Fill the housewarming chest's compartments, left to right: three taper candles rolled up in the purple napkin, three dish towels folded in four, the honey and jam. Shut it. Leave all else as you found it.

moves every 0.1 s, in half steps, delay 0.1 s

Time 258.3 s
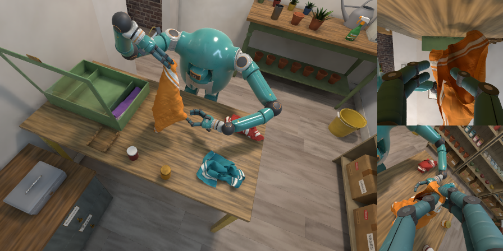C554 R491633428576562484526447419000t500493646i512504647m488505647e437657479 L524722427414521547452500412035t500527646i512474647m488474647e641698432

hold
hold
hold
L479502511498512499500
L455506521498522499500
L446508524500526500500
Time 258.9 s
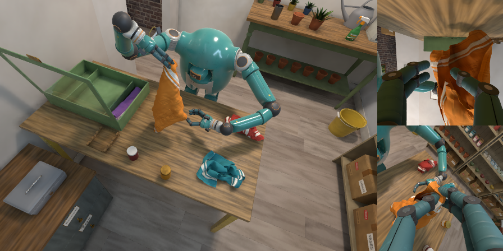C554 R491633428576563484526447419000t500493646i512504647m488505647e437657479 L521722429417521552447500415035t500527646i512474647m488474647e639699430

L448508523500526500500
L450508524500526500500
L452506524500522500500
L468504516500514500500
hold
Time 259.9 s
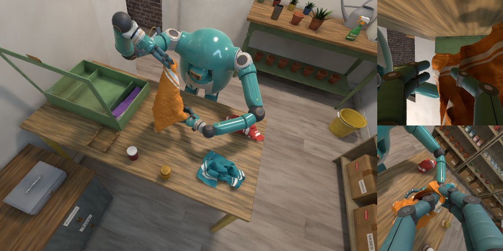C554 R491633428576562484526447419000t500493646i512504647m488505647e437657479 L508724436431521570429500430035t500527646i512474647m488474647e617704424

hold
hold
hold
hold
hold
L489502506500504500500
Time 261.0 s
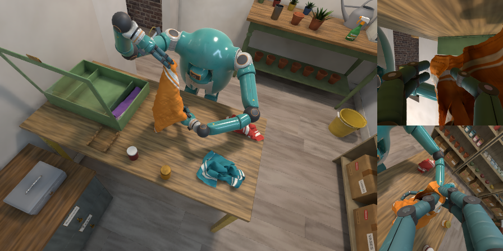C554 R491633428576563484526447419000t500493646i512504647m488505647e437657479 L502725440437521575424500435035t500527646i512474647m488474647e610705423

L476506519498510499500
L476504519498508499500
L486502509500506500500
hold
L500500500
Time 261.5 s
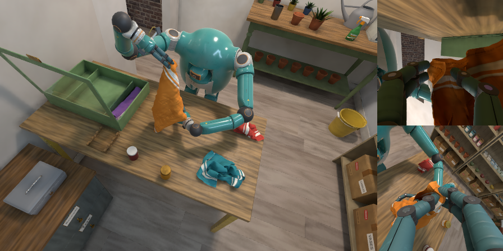C554 R491633428576562484526447419000t500493646i512504647m488505647e437657479 L497726444443521579419500442035t500527646i512474647m488474647e601705422

hold
hold
hold
hold
hold
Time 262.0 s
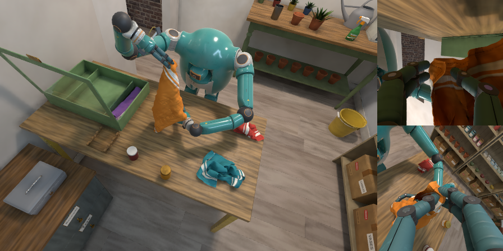C554 R491633428576562484526447419000t500493646i512504647m488505647e437657479 L497726444443521579419500442035t500527646i512474647m488474647e601705422

hold
hold
Lt500495500i500506500m500505500
hold
Lt500495500m500505500
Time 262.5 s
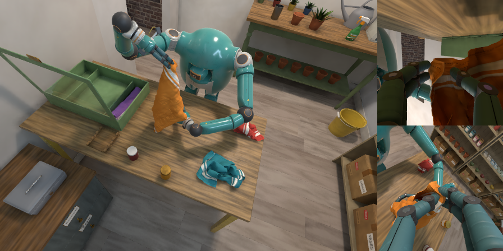C554 R491633428576562484526447419000t500493646i512504647m488505647e437657479 L497726444443521579419500442031t500525646i512477647m488476647e601705423

Lt500495500i500506500m500505500
Lt500495500i500506500m500505500
Lt500495500i500506500m500505500
Lt500495500i500506500m500505500
Lt500495500i500506500m500505500
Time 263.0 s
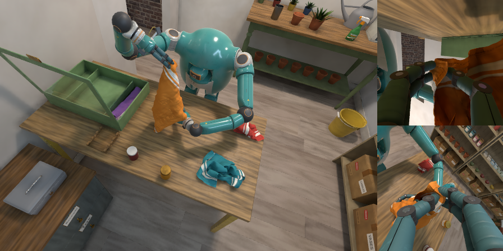C554 R491633428576562484526447419000t500493646i512504647m488505647e437657479 L497726444443521579419500442015t500517646i512485647m488483647e601705422

Lt500495500i500506500m500506500
Lt500495500i500506500m500506500
Lt500495500i500506500m500506500
Lt500495500i500506500m500506500
Lt500495500i500506500m500506500
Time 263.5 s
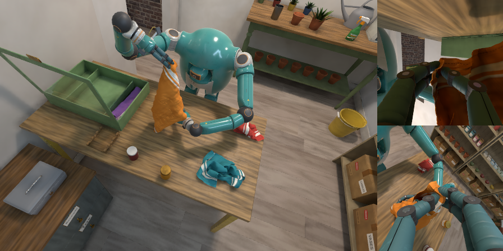C554 R491633428576562484526447419000t500493646i512504647m488505647e437657479 L497726444443521579419500442000t500510646i512493647m488491647e601705422

Lt500494499i500506499m500506499
Lt500498499m500508499
Lt500490495i500510495m500509496
Lt500481491i500516492m500514493
Lt500474486i500520489m500519489
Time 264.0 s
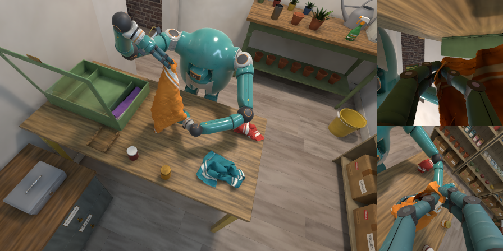C554 R491633428576562484526447419000t500493646i512504647m488505647e437657479 L497726444443521579419500442000t500509646i512496648m488495648e601705422

Lt500476487m500518490
hold
Lm500517491
hold
hold
hold
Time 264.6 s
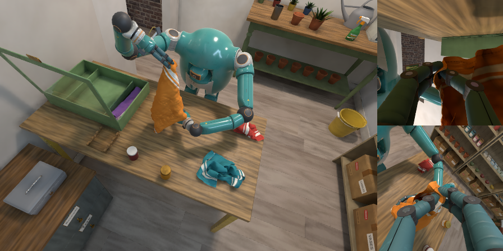C554 R491633428576562484526447419000t500493646i512504647m488505647e437657479 L497726444443521579419500442000t500507646i512497647m488495647e601705422

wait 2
R495502502500514500500 L511496500498496499500
R492502503500530500500 L522492498497492497500
R490502505500536500500 L527488497497490497500
R490502505500536500500 L526486499497492497500
R490504503500536500500 L526488499497492497500
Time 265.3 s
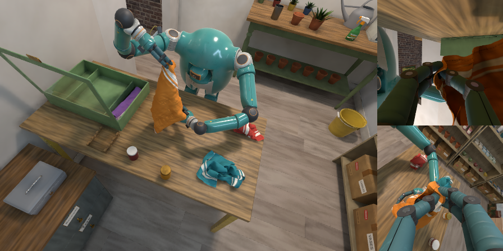C554 R489633428571563468509447416000t500493646i512504647m488505647e432659483 L501725443439524576422500437000t500507646i512497647m488495647e607704422

R490504503500536500500 L524488499499492497500
R490504503502538501500 L526490499498492499500
R492504503502538501500 L526488499496492499500
R492502503500536500500 L525488497497492497500
R492502503500536500500 L525488497497492497500
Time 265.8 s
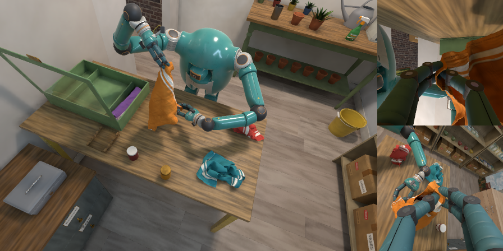C554 R486634428556563446480447418000t500493646i512504647m488504647e425659491 L508721443434527570427500431000t500507646i512497647m488495647e618700423

R492504503502536501500 L523488496497492497500
R492504503500536500500e488480525 L523486496497492497500
R492504503501536498500 L523486496496492499500
R492506503503536497500 L524484494496492499500
R490508503509532493500 L525480490496492494500
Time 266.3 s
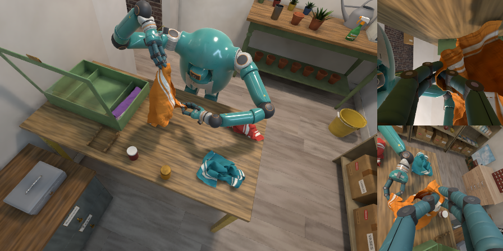C554 R484635429536562430453447429000t500493646i512504647m488504647e422655497 L514718442429531564433499426000t500507646i512497647m488495647e627695424

R489508502516528485500 L529476485495492492500
R486508503518524481500 L530472484494492489500
R485510505519524479500 L529470481492494488500
R485512505519524479500 L527468480492494488500
R486512503519524479500 L528468478494492489500
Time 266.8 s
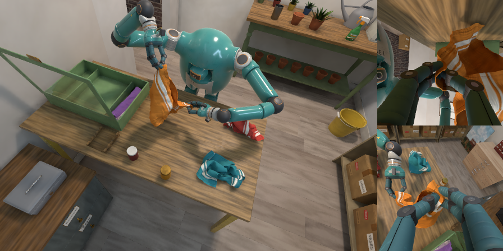C554 R480638430528567432430466438000t500493646i512504647m488504647e422652499 L522711437428541556438500421000t500507646i512497647m488495647e635685425

R486512503518526481500 L528468478494492489500
R485512505518526481500 L526468478491494490500
R485510505519524479500m500482491 L526468478491494490500e516454508
R485512505519524479500 L526470478494494489500
R487512506516526480500 L526470478494492489500
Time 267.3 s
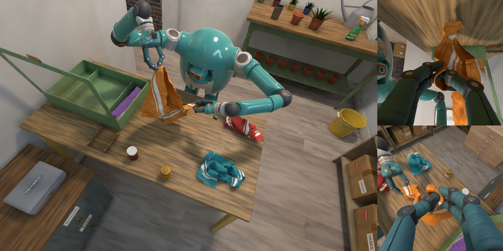C554 R476641431527573437413491452000t500493646i512504647m488503647e421652500 L529703431429552548444500417000t500507646i512497647m488495647e641674427

R488512504516526480500 L526468478492492488500
R488510504519524479500 L525466480492494488500
R486510503519524479500 L523466479494494489500
R486512503518526481500 L522466476492492488500
R486514503519526484500 L520462476490492488500
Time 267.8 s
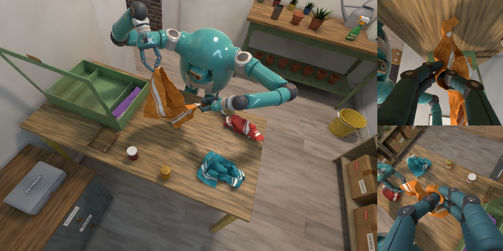C554 R473645432527577443404514475000t500493646i512504647m488503647e420653502 L536694425432562540450500414000t500506646i512497647m488495647e644665430

R484514502520526486500 L519456473488492487500
R484516502521528489500 L518450470487490484500
R487518501521528489500 L514448469486490482500
R487518501521528489500 L511448470484490481500
R485518501521528489500 L511448470485490484500
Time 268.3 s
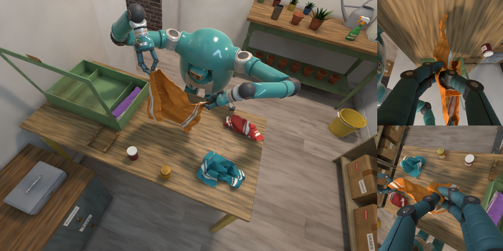C554 R469649433523584451404529504000t500493646i512504647m488502647e420652502 L541682417440576526457496410000t500506646i512497647m488495647e643656431

R485516499521528491500e501486503 L511446470485490484500
R485516499521526491500e500478511 L511448470486490482500
R485516501521526489500e501476513 L511448470486490482500e484476498
R485518501521528489500e500480511 L511448472485490484500e471464497
R485520501523528490500e503490503 L511452470486490482500e469466497
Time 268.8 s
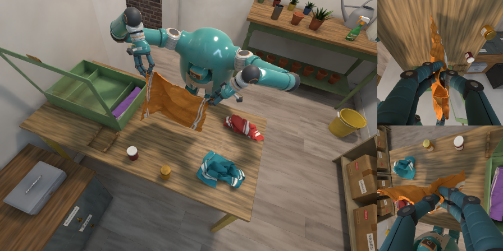C554 R464654433521590463412534534000t500493646i512504647m488502647e421648503 L544668408451587509464490407000t500506645i512497647m488495647e637647430

R485514501521528489500e503488503 L510444469484490481500
R487516499519526490500e502488507 L509450471485490484500
R491510501513516494500e502488505 L506470483491494490500
R497504501505506498500e501500498
hold
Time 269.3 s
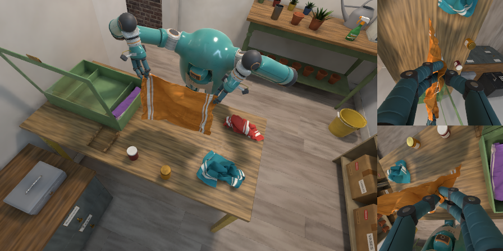C554 R461658434522594473424534556000t500493646i512504647m488502646e421645504 L547658401462593496469484406000t500506645i512497647m488495647e629640429

L500502500
hold
hold
hold
hold
